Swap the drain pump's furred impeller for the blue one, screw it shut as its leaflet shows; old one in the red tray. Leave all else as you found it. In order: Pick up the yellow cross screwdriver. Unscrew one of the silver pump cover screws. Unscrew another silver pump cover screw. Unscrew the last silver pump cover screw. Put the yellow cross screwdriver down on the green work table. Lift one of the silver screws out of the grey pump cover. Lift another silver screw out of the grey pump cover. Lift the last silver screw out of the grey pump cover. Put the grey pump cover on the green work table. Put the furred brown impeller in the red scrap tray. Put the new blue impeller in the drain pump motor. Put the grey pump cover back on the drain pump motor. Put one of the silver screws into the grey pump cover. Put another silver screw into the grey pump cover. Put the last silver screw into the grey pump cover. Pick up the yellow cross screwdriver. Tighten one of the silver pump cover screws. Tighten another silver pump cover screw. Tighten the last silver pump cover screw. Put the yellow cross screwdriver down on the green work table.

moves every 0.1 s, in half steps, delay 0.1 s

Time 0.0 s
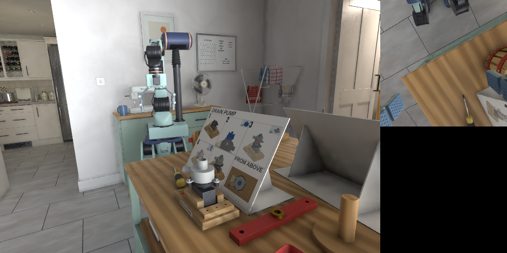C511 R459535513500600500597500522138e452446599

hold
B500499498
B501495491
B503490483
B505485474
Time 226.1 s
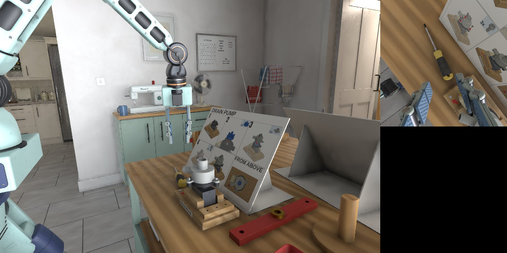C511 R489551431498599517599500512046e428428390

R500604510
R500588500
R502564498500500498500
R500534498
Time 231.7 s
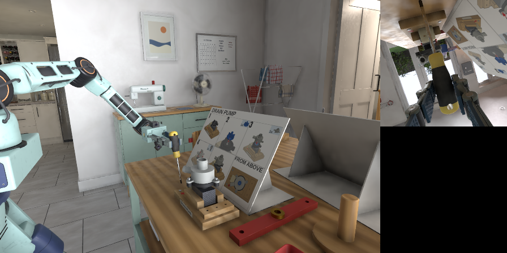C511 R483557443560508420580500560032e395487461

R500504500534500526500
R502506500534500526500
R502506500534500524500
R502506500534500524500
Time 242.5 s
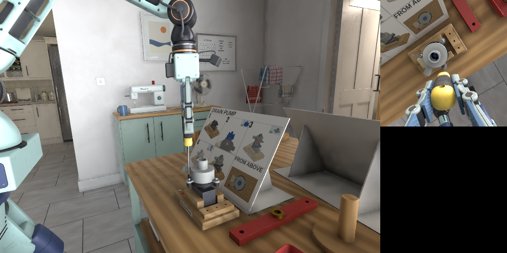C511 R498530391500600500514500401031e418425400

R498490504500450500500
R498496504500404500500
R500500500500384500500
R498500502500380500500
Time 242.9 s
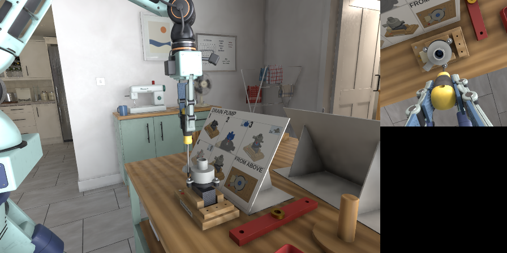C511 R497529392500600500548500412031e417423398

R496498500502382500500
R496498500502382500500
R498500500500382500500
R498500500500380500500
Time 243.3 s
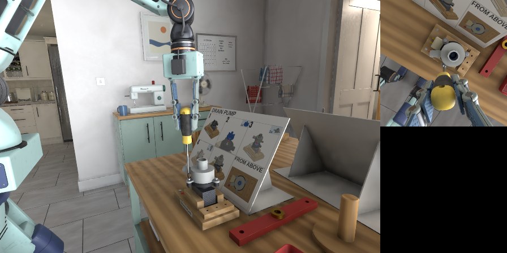C511 R497529392500600500598500483031e417422392

R498500498500380500500
R498500498502380500500
R498500498500382500500
R498498498500382500500
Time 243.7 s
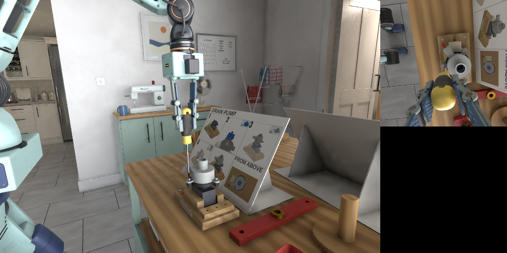C511 R497529392500600500574500567031e417421387

R498498498500382500500
R500498496500382500500
R502500496500380500500
R502500498500380500500
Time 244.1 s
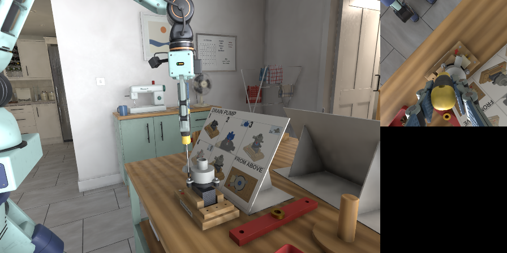C511 R496529392500600500495500600031e418420382

R502500498500382500500
R502500498500380500500
R502500498500380500500
R502500500500382500500
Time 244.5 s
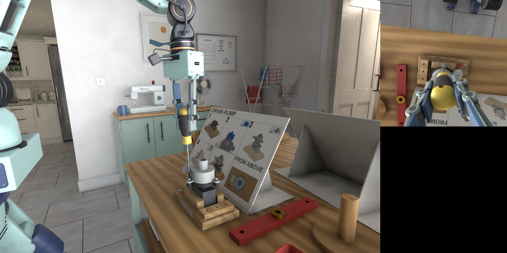C511 R497529391500600500419500558031e419421378

R502498500500380500500
R504498500500380500500
R504500502500380500500
R502500502500380500500
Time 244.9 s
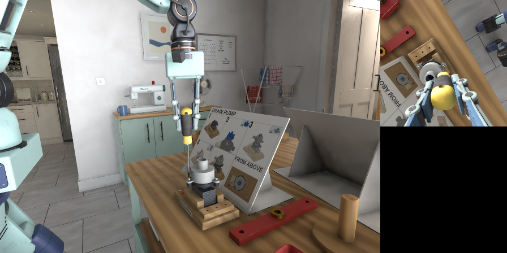C511 R497529391500600500404500473031e420421374

R502500502500380500500
R502500504502382500500e508506470
R500502504502380500500
R500502502500388500500
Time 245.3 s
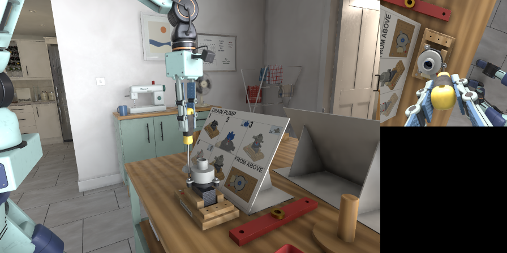C511 R498529392500600500461500408031e422422369

R500508502500428500500
R500510500500482500500
R500508498500546500500
R500504498500596500500
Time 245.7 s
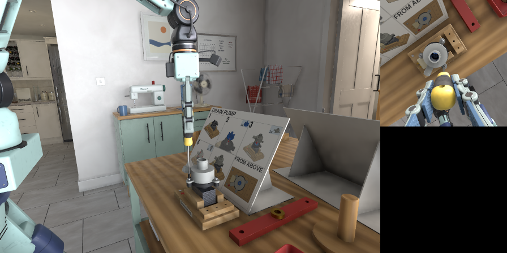C511 R498530392500600500512500401031e423423365

R500504498500616500500
R498504498500620500500
R498504500500622500500
R498504500500622500500
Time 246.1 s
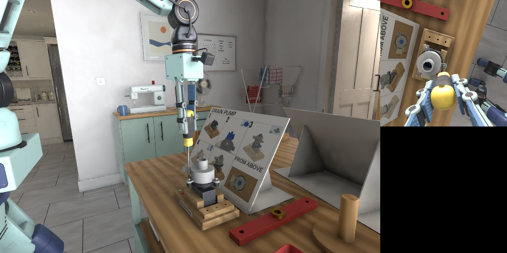C511 R498530391500600500439500421031e422422370

R498504500500622500500
R498504500500622500500
R496504502500624500500
R496504502500622500500
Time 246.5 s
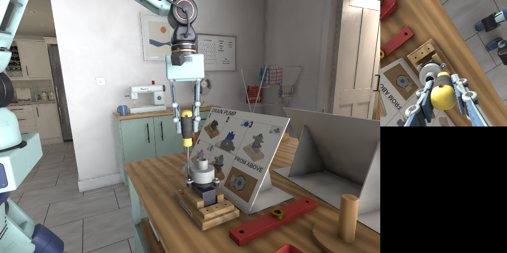C511 R497530391500600500400500498031e421422375

R498504502500622500500
R498504502500620500500
R498504504500624500500
R498504504500620500500
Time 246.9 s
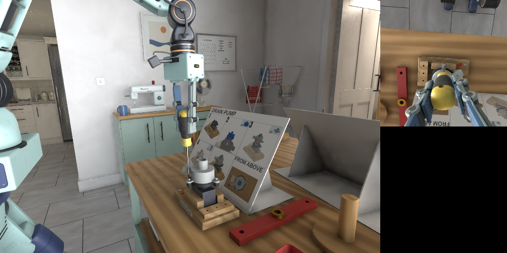C511 R497530391500600500437500578031e419421380

R500504504500622500500
R500504502500620500500
R500504502500622500500
R502504502500624500500
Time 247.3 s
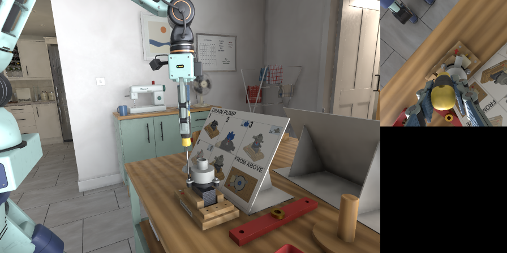C511 R496530392500600500520500598031e418421384

R502504504500624500500
R502504504498622500500
R502504502498620500500
R502504500500622500500
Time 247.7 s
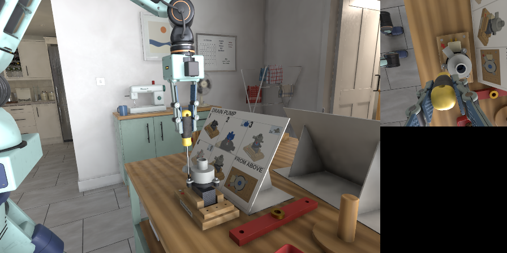C511 R497531392500600500589500545031e418422389

R502504500500622500500
R502504500500622500500
R502504500498622500500
R502504500500622500500
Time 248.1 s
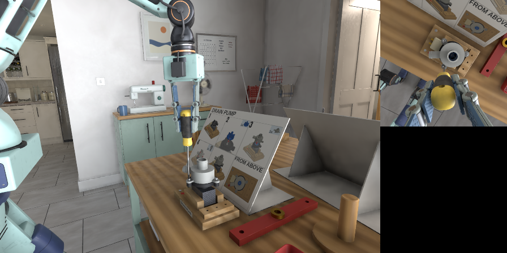C511 R497531392500600500591500458031e418423394

R502504498500622500500
R500504498500612502500
R500504500500572502500
hold
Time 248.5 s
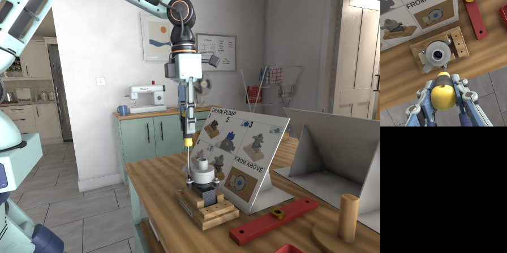C511 R498531391500600500526500403031e418424400

R498504502500506500500
hold
hold
R500496502
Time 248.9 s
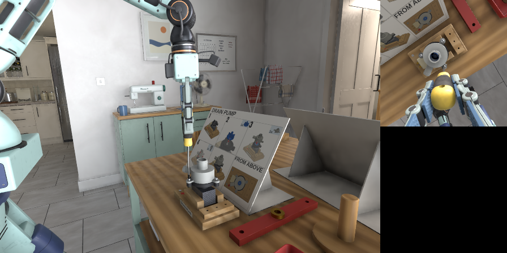C511 R498531392501600500514500401031e417425401

R500490502500492500500
R500490502500450500500
R498496502500406500500
R498498502500384500500
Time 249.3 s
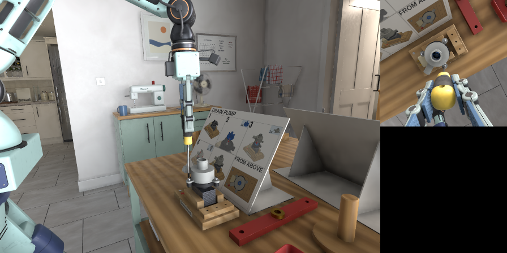C511 R498529392500600500529500404031e417424400

R498500502500380500500
R498498500500380500500
R496500500500382500500
R496500500500382500500
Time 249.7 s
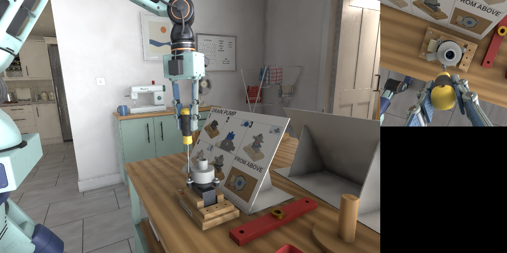C511 R497529392500600500592500462031e417422394

R496500500502380500500
R498498498500380500500
R498498496500382500500
R498500498500380500500
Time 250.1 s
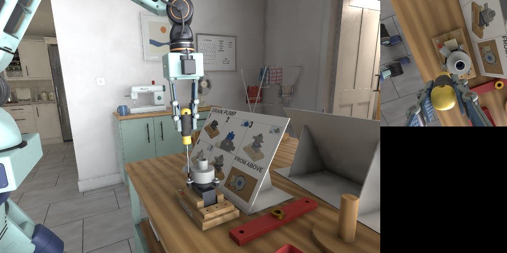C511 R496529392501600500588500548031e417421389

R498500496500382500500
R500498496500382500500
R500498498500380500500
R502500498500380500500
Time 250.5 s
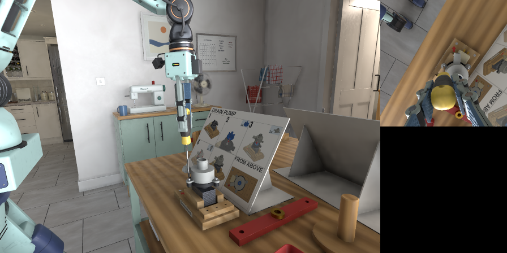C511 R496529392500600500517500599031e417420384

R502500498500382500500
R502500496500380500500
R502500498500380500500
R504500500500382500500
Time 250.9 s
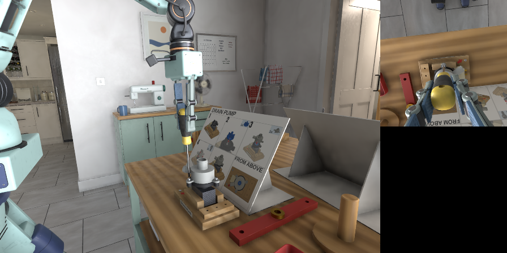C511 R497529391500600500433500575031e418421380

R504500500500380500500
R502500500500382500500
R502498500500380500500
R504498500500378500500
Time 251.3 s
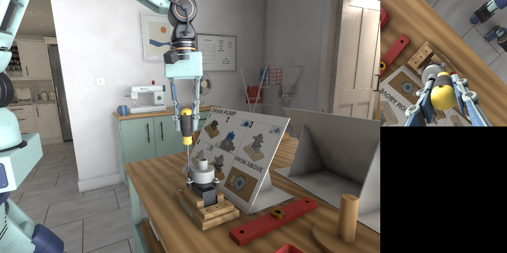C511 R497529391500600500400500496031e420421375

R504500502500380500500
R502500504502380500500
R500500504502382500500
R500500502500380500500
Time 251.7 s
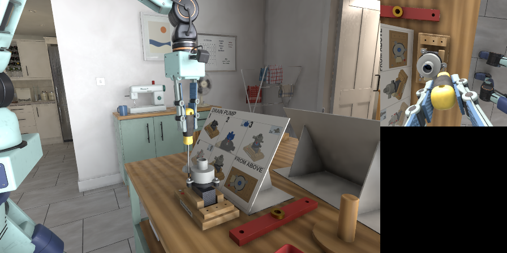C511 R498529392500600500441500419031e421422371

R500504502500390500500
R500508502500428500500
R500510502502482500500
R500506500500546500500
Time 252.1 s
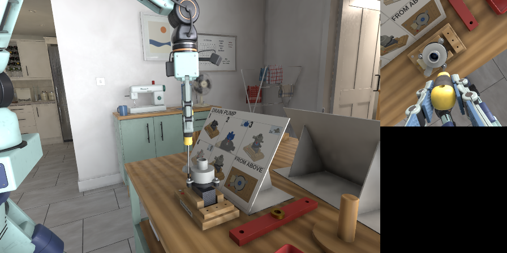C511 R498530392500600499512499401031e423423367

R500504498500596500500
R500504498500616500500
R498504498500620500500
R498504498500618500500
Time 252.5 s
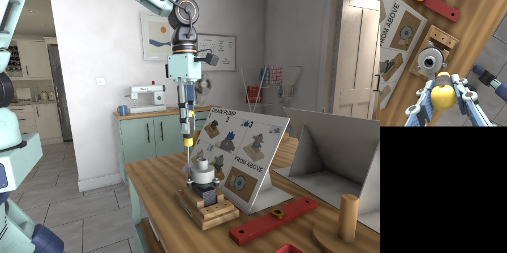C511 R498531392500600500457500410031e422423370

R498504498500620500500
R498504500500620500500
R496504500500622500500
R496504502500622500500
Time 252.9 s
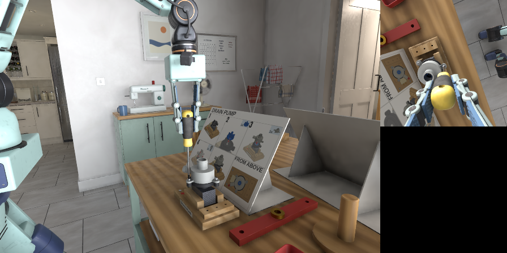C511 R497531391500600500403500477031e421422375

R496504502500622500500
R498504502500618500500
R498504502500618500500
R498504502500620500500
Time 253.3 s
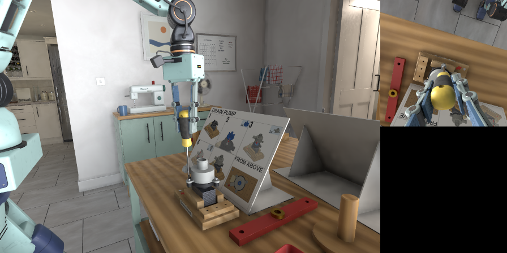C511 R497531391500600500422500562031e419421379

R498504504500622500500
R500504504500620500500
R500504504500622500500
R500504504500620500500
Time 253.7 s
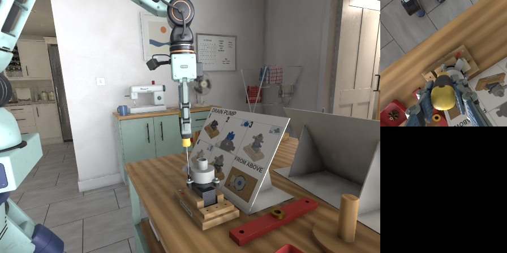C511 R496531392500600500499500600031e418421384

R500504504500622500500
R502504502500622500500
R502504502500620500500
R502504502500622500500
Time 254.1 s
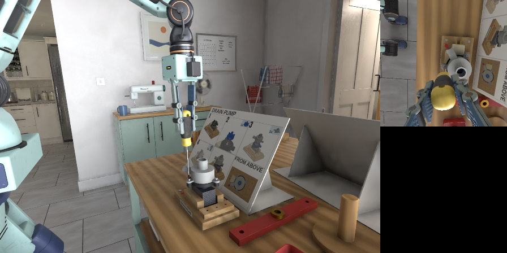C511 R496531392500600500578500563031e418421389

R502504502500622500500
R504504502500620500500
R504504500500620502500
R504504500500620502500
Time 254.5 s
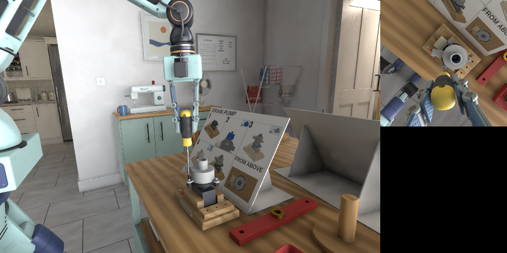C511 R497531392500600500598500478031e418422394

R502504500500622500500
R500504500500620500500
R500504500500612500500
R500504500500572500500
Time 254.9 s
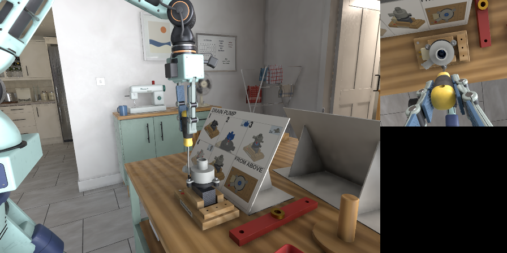C511 R498531392500600500544500410031e418424400

hold
hold
hold
R500496502
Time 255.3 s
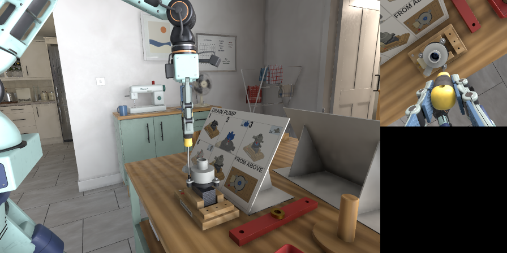C511 R498531392500600500514500401031e418425403

R500490502500492500500
R500490502502452500500
R498496500500406500500
R498498500500384500500
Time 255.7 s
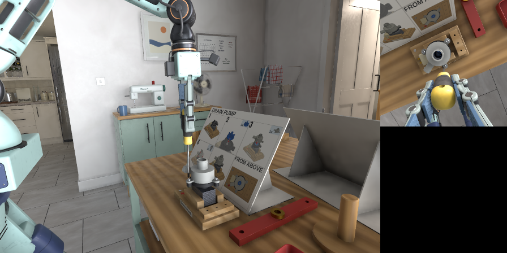C511 R498530392500600500538500407031e417424401

R496498502500380500500
R496500502500382500500
R498500500500382500500
R498500500500382500500
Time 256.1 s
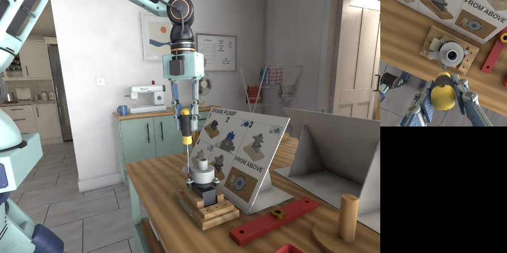C511 R497529392500600500596500472031e417422395

R498498498500380500500
R496498498500382500500
R496500498502380500500
R498500498500378500500
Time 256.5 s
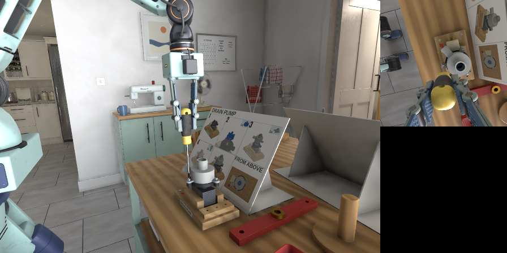C511 R496529392500600500582500557031e417421390

R500500496500378500500
R500498498500380500500
R500498496500380500500
R502500496500382500500
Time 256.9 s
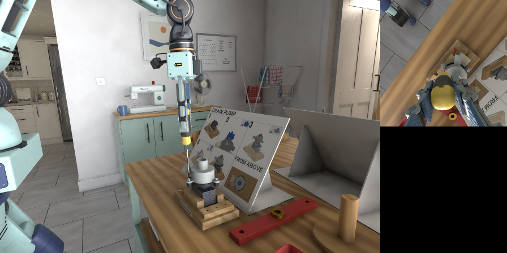C511 R496529392500600500505500600031e417421385

R502500498500382500500
R502500498500380500500
R502498498500380500500
R504500498500382500500
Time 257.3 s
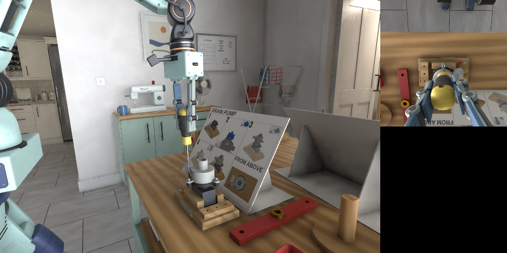C511 R497529391500600500426500567031e418421380

R504500500500380500500
R502500502500380500500
R502500500500382500500
R502500502500378500500
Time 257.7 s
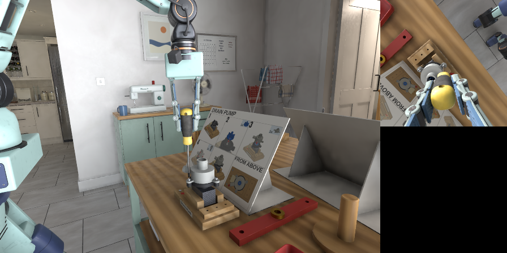C511 R497529391500600500401500484031e420421376

R502500502502380500500
R502500502500378500500
R502500502500378500500
R502500506500380500500
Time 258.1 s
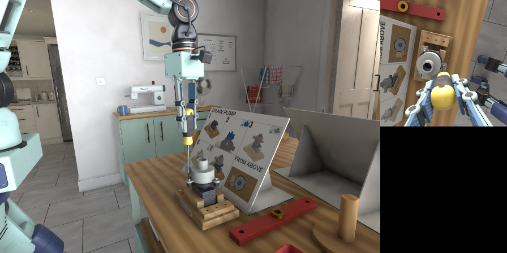C511 R498529392500600499452500412031e421422372

R500502504502390500500
R500508502502430500500
R500510500500482500500
R500508500500546500500
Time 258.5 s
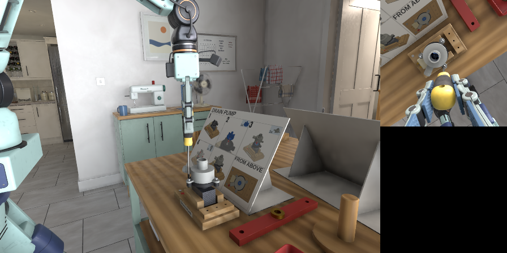C511 R498530392500600500513500401031e423423368

R500504498500594500500
R500504498500616500500
R498504498500622500500
R498504498500622500500
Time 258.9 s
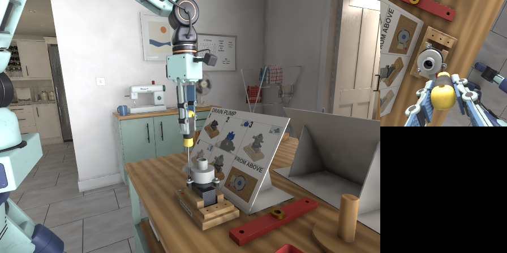C511 R498531392500600500448500415031e422422371

R498504498500622500500
R498504500500622500500
R496504500500622500500
R496504502500622500500
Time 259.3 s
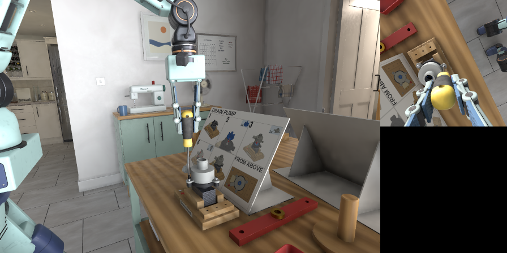C511 R497531391500600500401500487031e421422375

R496504502500622500500
R498504502500620500500
R498504502500622500500
R498504502500624500500
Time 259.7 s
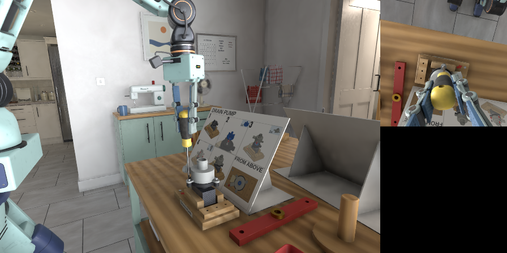C511 R497531391500600500428500569031e419421380

R498504504500622498500
R498504504500620498500
R500504504500620500500
R502504502500622500500
